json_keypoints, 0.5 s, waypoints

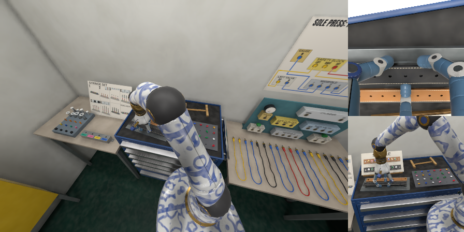R 484 241 999, 0 0 -100, 88 48 0, 44, tips 0 -29 146, 25 13 145, -29 16 147. Base. Camera 18 138 1605, 66 -11 -74, -17 -99 0
{"arm": {"points": [483.7, 240.9, 1119.2, 455.9, 225.3, 999.1, 512.3, 256.2, 999.2], "thumb": [0.0, -29.2, 145.7], "index": [24.8, 12.9, 145.2], "middle": [-29.0, 16.3, 146.6]}, "base": [0.0, 0.0, 0.000]}

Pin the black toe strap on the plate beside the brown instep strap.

{"arm": {"points": [484.4, 240.3, 1106.9, 462.9, 228.0, 986.9, 506.7, 252.6, 987.0], "thumb": [0.0, -27.3, 144.9], "index": [21.5, 12.3, 144.2], "middle": [-20.6, 12.5, 144.4]}, "base": [0.2, -0.4, 0.001]}
